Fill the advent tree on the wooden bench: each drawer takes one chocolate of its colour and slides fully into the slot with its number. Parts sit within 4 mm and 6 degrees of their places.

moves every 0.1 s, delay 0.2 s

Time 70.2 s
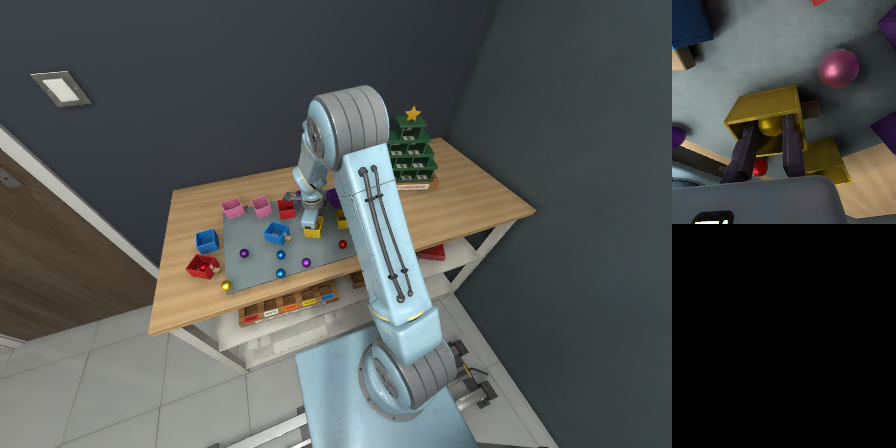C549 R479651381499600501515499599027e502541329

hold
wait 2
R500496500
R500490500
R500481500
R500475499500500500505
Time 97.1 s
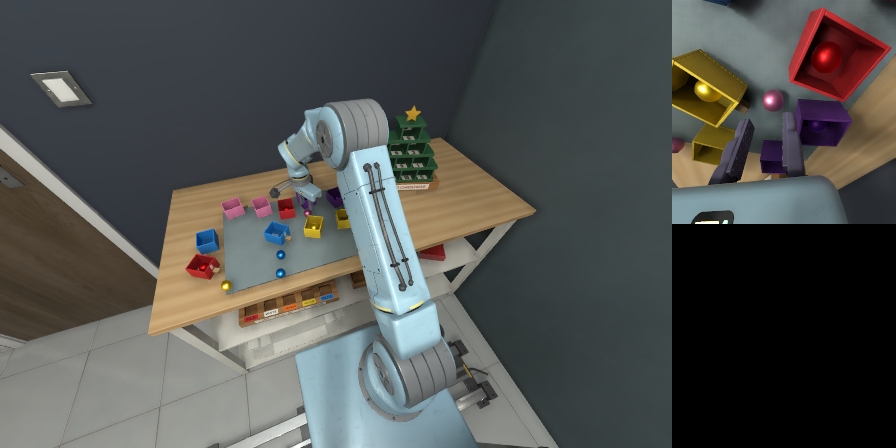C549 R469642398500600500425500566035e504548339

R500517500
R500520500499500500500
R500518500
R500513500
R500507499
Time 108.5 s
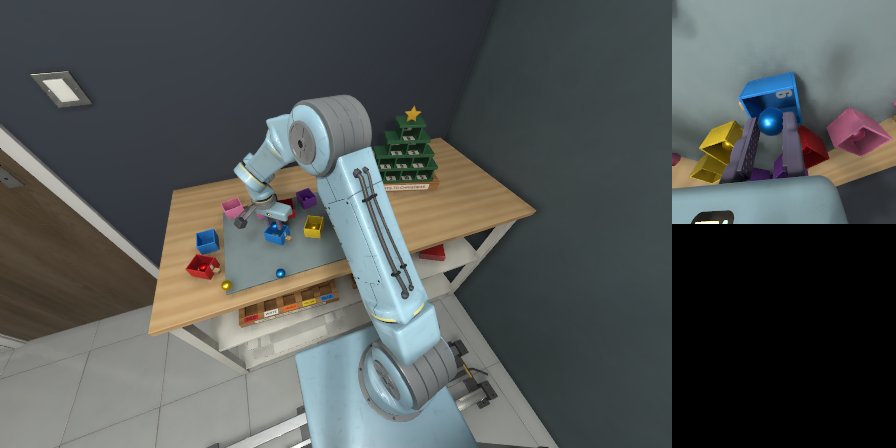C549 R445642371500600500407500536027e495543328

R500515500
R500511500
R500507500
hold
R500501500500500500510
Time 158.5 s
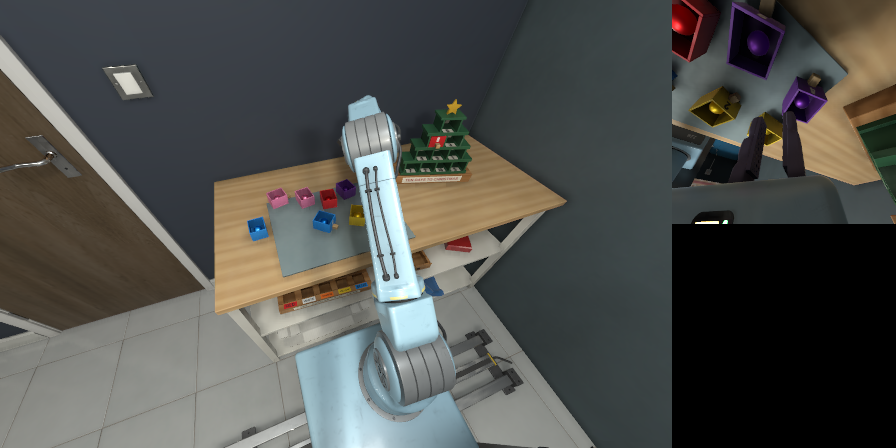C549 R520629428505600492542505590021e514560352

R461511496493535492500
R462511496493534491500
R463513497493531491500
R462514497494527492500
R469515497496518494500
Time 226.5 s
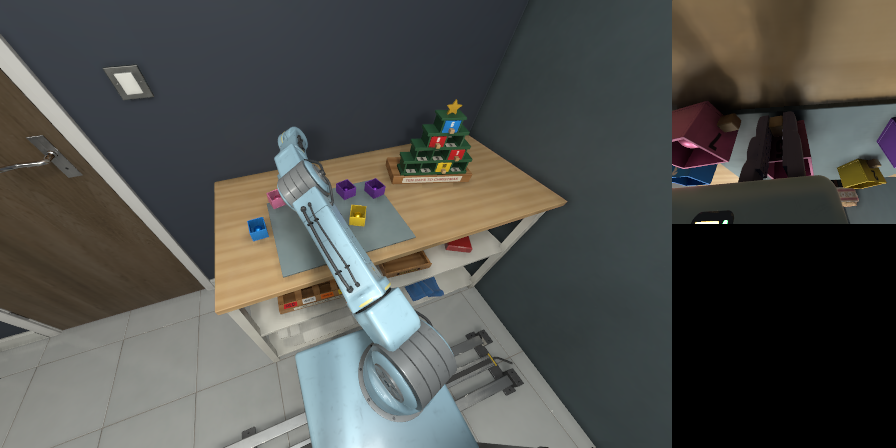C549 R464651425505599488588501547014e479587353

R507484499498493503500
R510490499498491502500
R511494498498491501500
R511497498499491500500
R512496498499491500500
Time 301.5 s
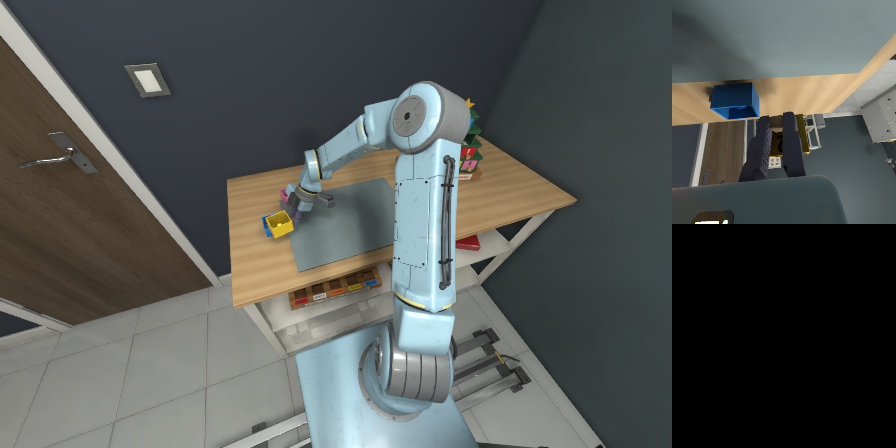C549 R465637370458587475553501415014e535543339

R545501517498519498500
R544501516498520499500
R543501516499520499500
R543502516499521500500
R545502516500522500500
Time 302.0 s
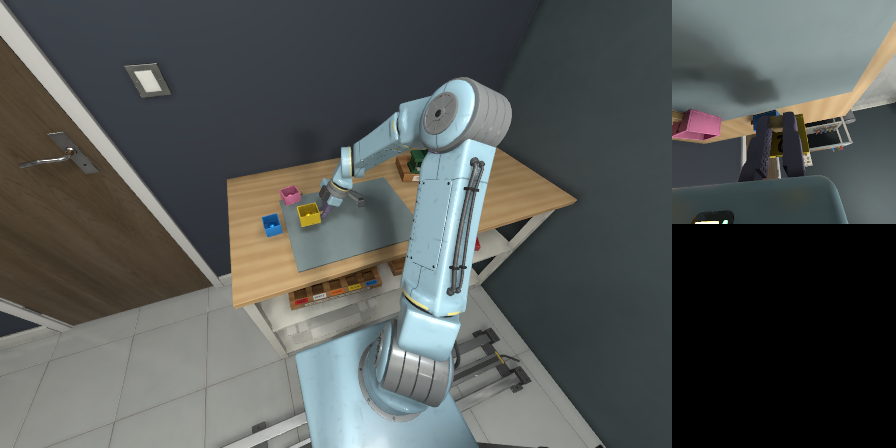C549 R489638379455588484526496404014e547541335

R547502517500522500500
R547501518500522500500
R548501518500522500500
R549502519500523500500
R549502519500523500500
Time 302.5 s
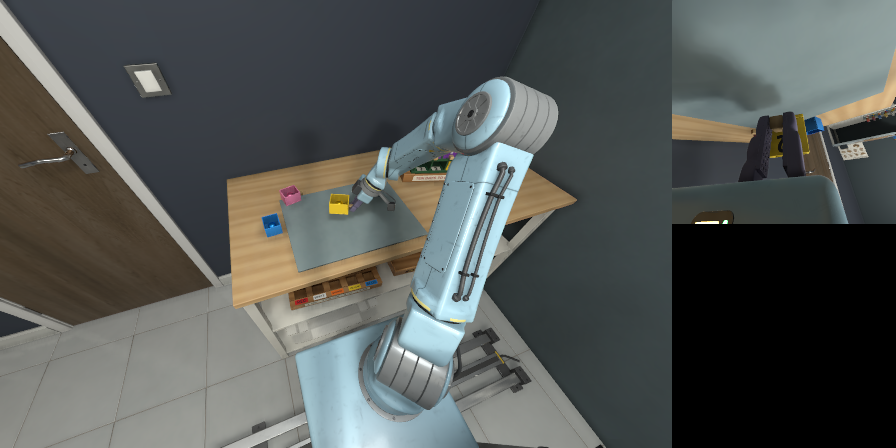C549 R513638388452588503486495401014e557539329

R549502519500524500500
R550502518500524500500
R550502519501524500500
R550502520501524500500
R550501519500524500500
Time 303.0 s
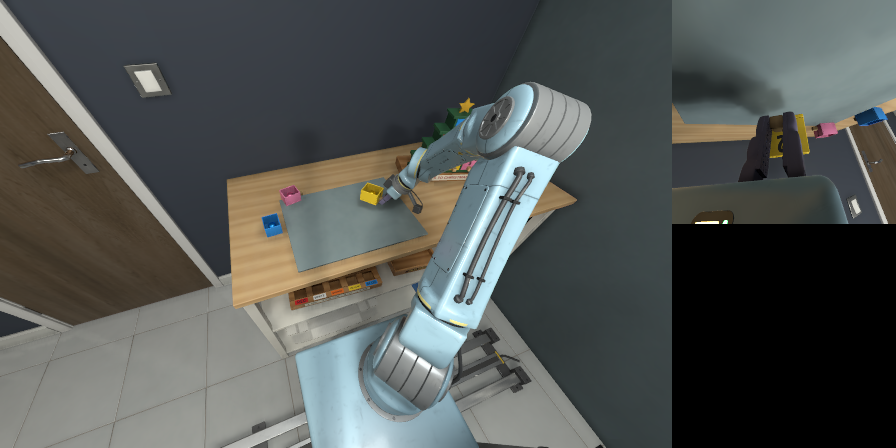C549 R540639398458588523445495417014e565540326

R551502519500524500500
R551502520501524500500e504507506
R551502521502525500500
R550501521502525499500
R550502520501524498500
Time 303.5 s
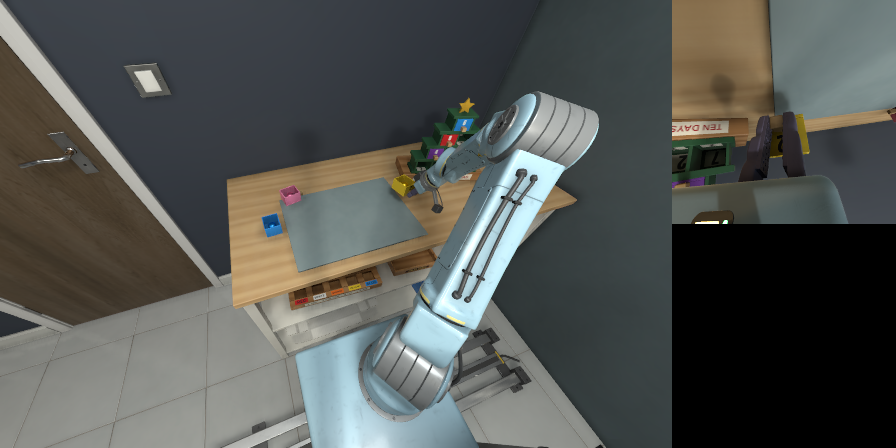C549 R565640408470587538416495445014e570543328

R550502521501523497500
R548501522501518497500
R543501522500513498500
R528501521500508499500
R511500520500503499500
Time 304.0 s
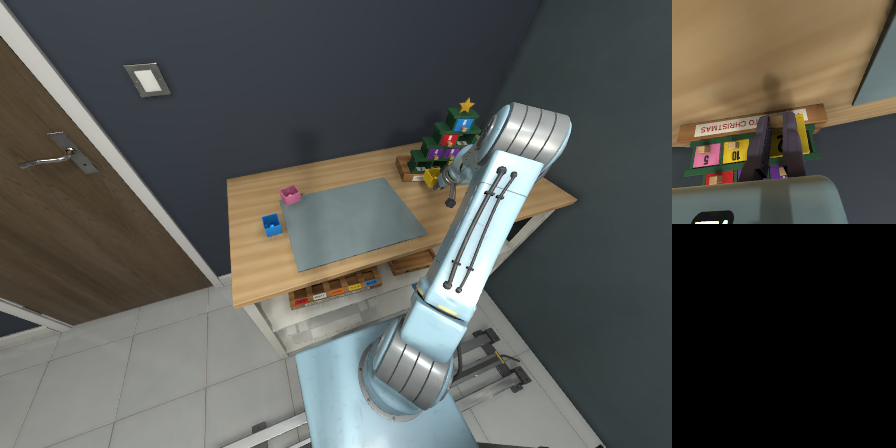C549 R595641420493587549401498489014e571549335

R502500515
R500500508
R500500503
R500500502
hold
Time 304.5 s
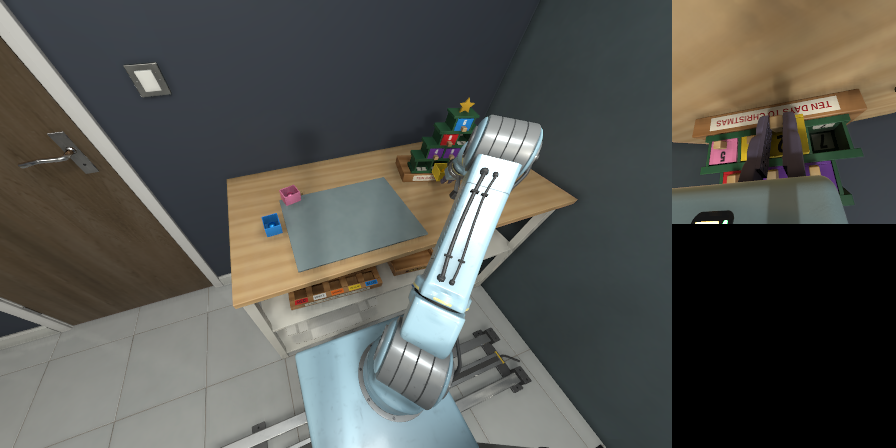C549 R602641429498587549400500496014e570556342

hold
hold
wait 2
R499500502
R499500504500501500500
R500501505499501499500
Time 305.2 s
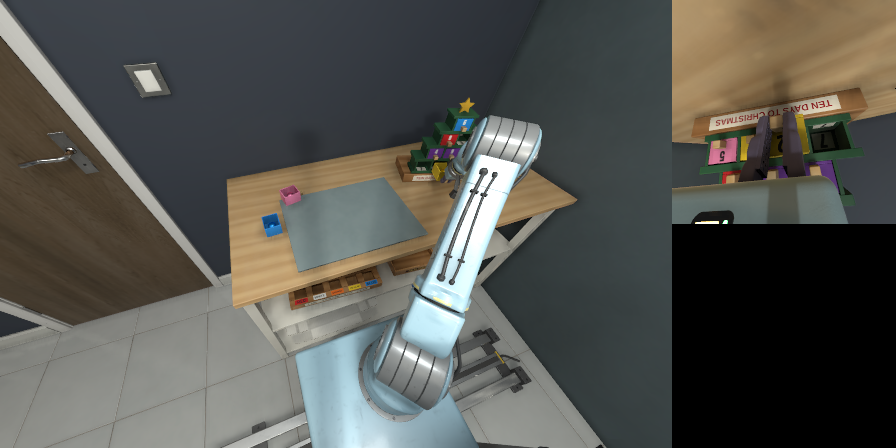C549 R602641429497587549400500496014e570556342

R500500506
R500500506
R500500505
R500500505
hold
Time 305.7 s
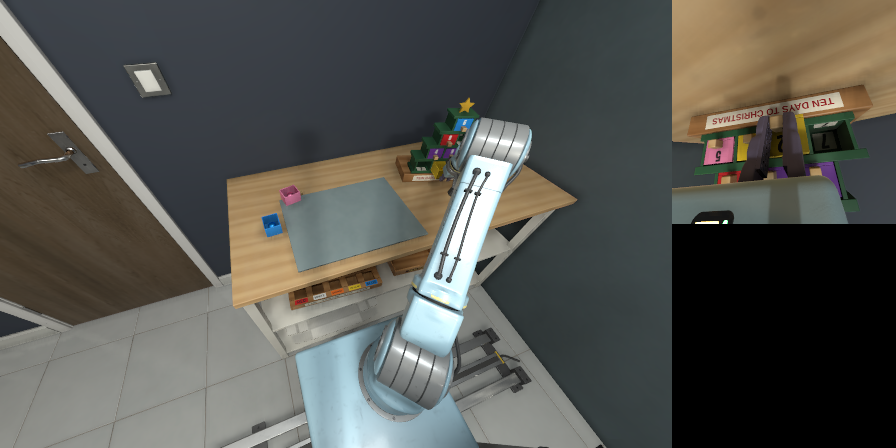C549 R602641432499587549400500497014e569558344

hold
hold
R500500506
R499500512
R499500517
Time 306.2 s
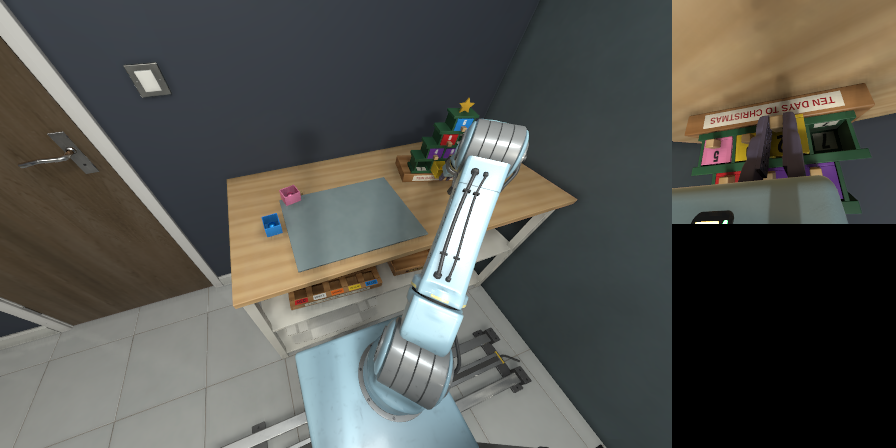C549 R602641434499587549400500497014e569559345

R500500520
R499501521
R498500519
R500499514
R500500511
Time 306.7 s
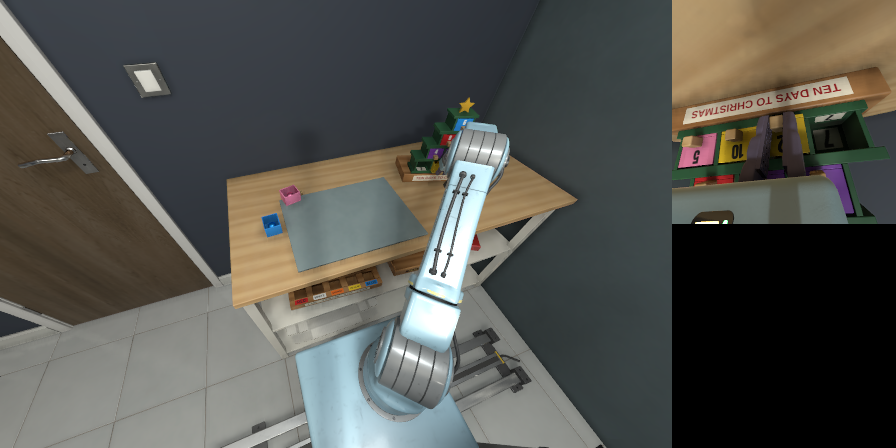C549 R601642443498587549400500496014e568566351

R500500508
R500500504
R500499502501500500500
hold
hold
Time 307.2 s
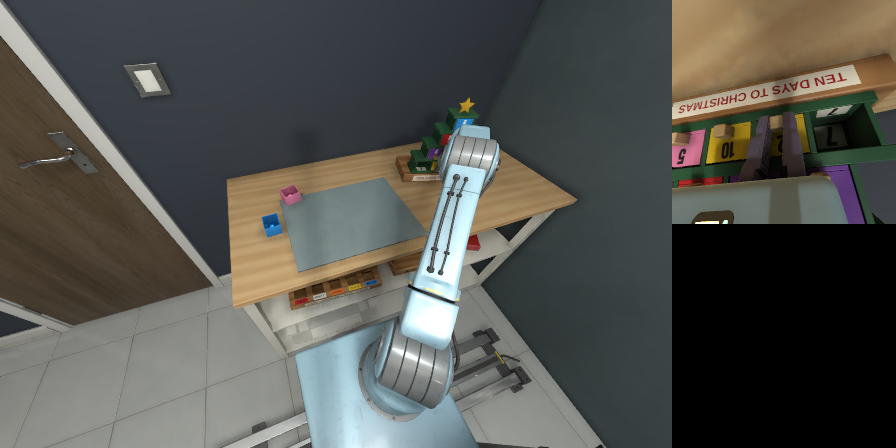C549 R601641448498587549400500496014e567571354

R500500500
hold
R500500500500500500500
hold
R500500500500500500510
R500500500500500500507
hold
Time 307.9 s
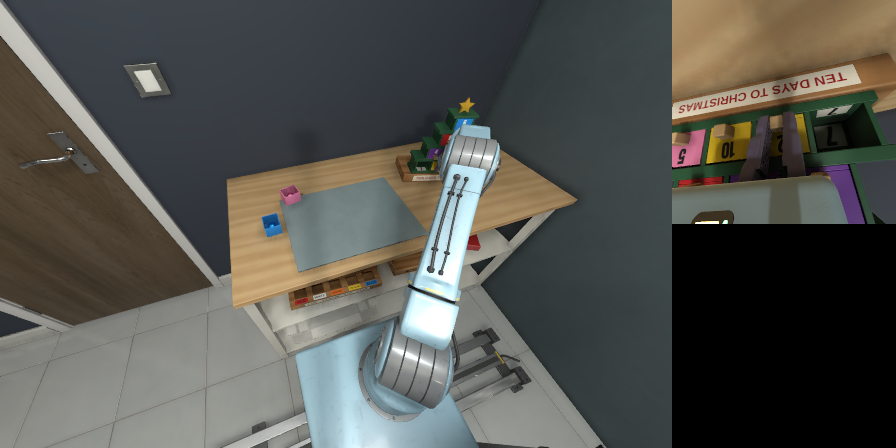C549 R601641448498587549400500496014e567571354

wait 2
R499500501
R498500501
R499500498
R500499493
R500497484
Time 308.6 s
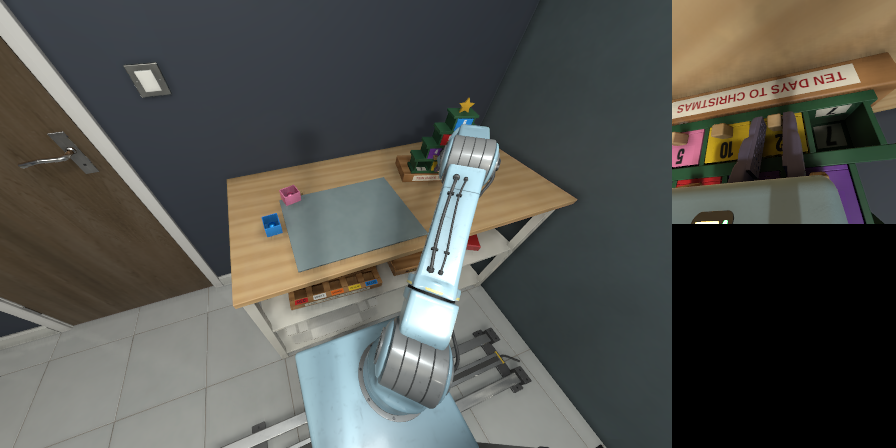C549 R601641448498587549400500496021e567571354

R497496476500499500500
R484497477499496499500
R467499484497493498500
R453499491495486496500
R450498492493480495500
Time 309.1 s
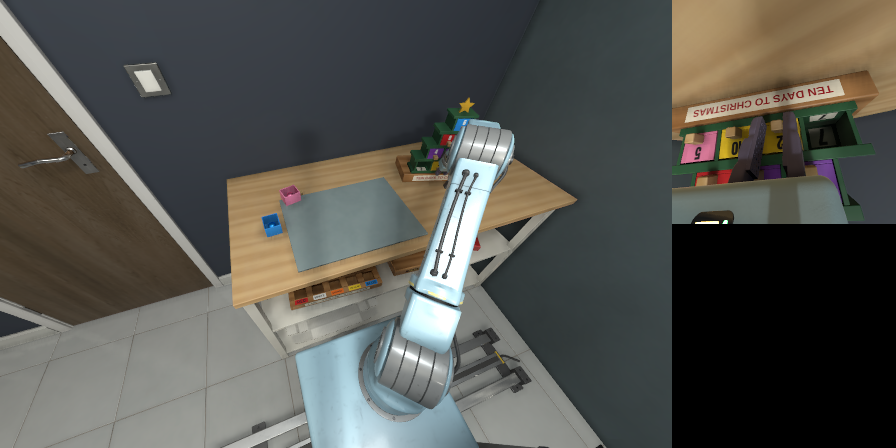C549 R598640439498587549400501494021e566562349

R447499492492476495500
R445498493492475495500
R445499494493475496500
R447498494493475497500
R448498494494474498500
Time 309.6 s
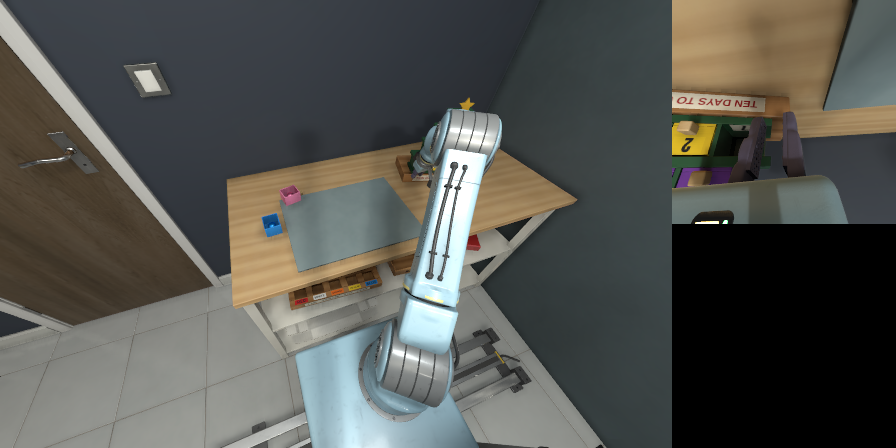C549 R574640435491592537407506463021e555555347

R447498494494474499500
R446499494495474500500
R446499495495474501500
R448499495496475502500
R446499495496474503500
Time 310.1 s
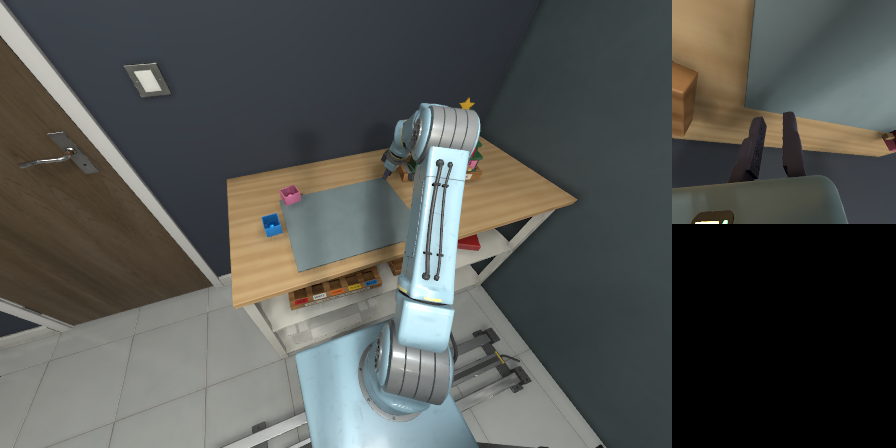C549 R545639432482596519436503423021e546554349

R446499494497474504500
R447499494497474505500
R446498494498474506500
R446499495498475507500
R447499495499475507500
